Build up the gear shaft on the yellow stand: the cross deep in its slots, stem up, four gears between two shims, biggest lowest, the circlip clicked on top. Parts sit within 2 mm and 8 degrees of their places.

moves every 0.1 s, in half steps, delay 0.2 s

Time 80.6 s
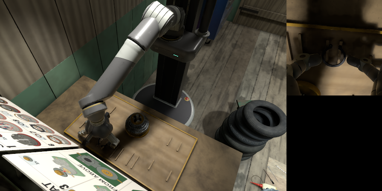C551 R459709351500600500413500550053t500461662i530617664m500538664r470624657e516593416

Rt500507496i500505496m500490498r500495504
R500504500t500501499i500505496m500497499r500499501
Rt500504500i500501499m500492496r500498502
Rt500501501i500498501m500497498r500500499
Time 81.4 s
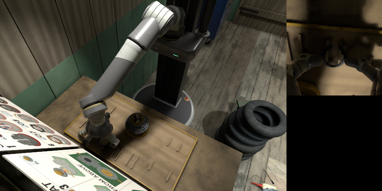C551 R459710351500600500413500550045t500464659i530616664m500532661r470619661e516593416

Rt500506497i500499500m500491497r500494504
Rm500490497r500495503
Rt500507497i500497502
Ri500494504m500489496r500496502
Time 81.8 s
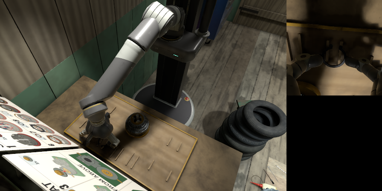C551 R459710351500600500413500550045t500464659i530612667m500533660r470612667e516593416

Rt500508497m500488496
Rm500487495r500497502
Rt500509496i500497501m500486495
Ri500497502m500485495r500497502
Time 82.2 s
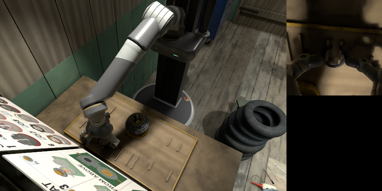C551 R459710351500600500413500550045t500464658i530608670m500533660r470607670e516593416

R500496500t500510496i500496502m500485494r500497502
R500482500i500496502m500484494r500496502
R501464501
R510440513t500511495i500497502m500482493r500496502
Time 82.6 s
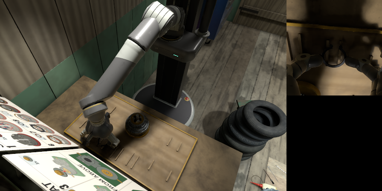C551 R459709351500600500413500550045t500464658i530604672m500533661r470604672e516593416

R524424527500498500500
R545424548500496500500t500513495i500496502m500481492r500496502
R564432566
R574444576501498499500t500513494i500496502m500480491r500496502
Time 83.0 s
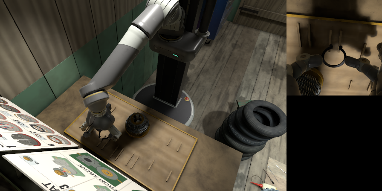C551 R461698354500600499413500549045t500464658i530601674m500533661r470601673e520583420

R579454579501496499500
R584462578
R588466568504498499500
R589474535504496499500i500498500r500498501
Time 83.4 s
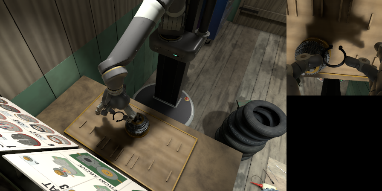C551 R477685369500600498412500547045t500464658i530597676m500533660r470597675e532563435

R581482498
R549498467503498500500
R517510455
R501512467
